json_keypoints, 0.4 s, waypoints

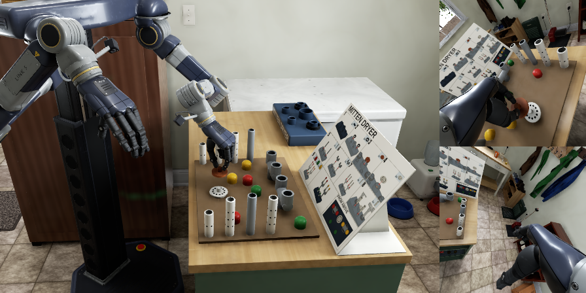R 464 -363 370, 0 0 -100, 100 0 0, 96, tips 15 -12 123, 21 106 124, 4 106 125, -13 107 122, -28 104 102. L 478 15 117, 0 1 -100, -100 -2 0, 4, tips 15 -33 124, 15 -61 125, 7 -43 72, -10 -41 63, -21 -40 57. Base. Camera 1016 -884 756, -45 75 -48, 86 52 1
{"right": {"points": [464.5, -363.7, 489.5, 406.2, -363.5, 369.7, 522.2, -363.5, 369.4], "thumb": [15.0, -12.0, 123.1], "index": [21.1, 105.7, 124.2], "middle": [4.0, 106.3, 125.3], "ring": [-12.5, 106.7, 121.6], "little": [-28.1, 104.4, 102.2]}, "left": {"points": [478.5, 14.1, 237.0, 466.2, 14.7, 117.0, 490.1, 15.2, 116.9], "thumb": [14.7, -33.4, 123.8], "index": [15.5, -61.3, 125.3], "middle": [6.5, -43.4, 71.7], "ring": [-9.6, -41.0, 63.4], "little": [-21.1, -39.7, 57.3]}, "base": [0.0, 0.0, 0.000]}

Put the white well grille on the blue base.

{"right": {"points": [464.4, -363.0, 490.0, 406.1, -362.8, 370.1, 522.1, -362.8, 369.9]}, "left": {"points": [478.2, 12.4, 201.7, 465.1, 12.4, 81.7, 491.5, 12.9, 81.7], "thumb": [14.8, -32.0, 123.8], "index": [15.5, -62.2, 125.2], "middle": [6.5, -43.4, 73.8], "ring": [-9.5, -40.4, 64.9], "little": [-21.3, -39.2, 59.7]}, "base": [0.0, -0.3, 0.000]}
